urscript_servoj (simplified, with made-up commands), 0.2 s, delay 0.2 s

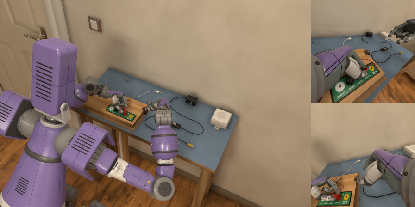R joints 48 57 2 124 70 -65 64, 514 -217 145, 19 74 -65, 97 -24 0, 20, tips 15 23 124, 15 71 125, 7 43 74, -10 40 66. L joints 67 18 -32 110 56 -77 50, 488 -64 52, -31 -66 -69, -94 33 11, 0, tips 14 -35 124, 17 -54 125, 6 -45 63, -10 -43 56. Torso joints 350. Base. Camera -382 -677 1202, 62 31 -72, 47 -88 3
right: servoj([0.8334, 0.9950, 0.0429, 2.1710, 1.2251, -1.1272, 1.1256])
right: rq_move(203)
right: set_thumb([0.015, 0.023, 0.124])
right: set_index([0.015, 0.071, 0.125])
right: set_middle([0.007, 0.043, 0.074])
right: set_ring([-0.010, 0.040, 0.066])
left: servoj([1.1660, 0.3056, -0.5566, 1.9273, 0.9765, -1.3498, 0.8644])
left: rq_move(255)
left: set_thumb([0.014, -0.035, 0.124])
left: set_index([0.017, -0.054, 0.125])
left: set_middle([0.006, -0.045, 0.063])
left: set_ring([-0.010, -0.043, 0.056])
set_torso([0.350])
set_base([0.000, 0.000, 0.0000])

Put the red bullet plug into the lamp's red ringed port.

right: servoj([0.8384, 0.9942, 0.0389, 2.1682, 1.2249, -1.1283, 1.1255])
right: rq_move(204)
right: set_thumb([0.015, 0.022, 0.124])
left: servoj([1.1299, 0.3139, -0.5669, 1.9237, 0.9639, -1.3265, 0.8433])
left: set_thumb([0.019, -0.069, 0.107])
left: set_index([0.023, -0.021, 0.106])
left: set_ring([-0.010, -0.044, 0.055])
set_base([0.000, 0.000, 0.0001])
